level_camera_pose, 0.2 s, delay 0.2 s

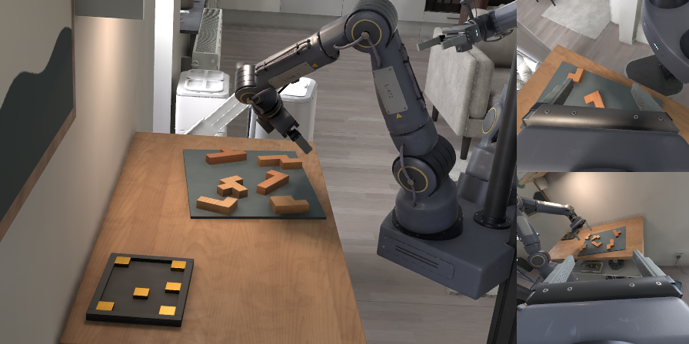R 520 466 2117, -87 27 -40, -33 28 90, 110. L 130 627 1762, 51 68 53, 50 26 -83, 110. Base. Camera 1597, 3 38 92, 100 -7 0
R630616779413527460467528590110 L533657691551568553550526417110 B500500500

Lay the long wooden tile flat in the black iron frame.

R630616779413527460467527590110 L527673699546588510486518403110
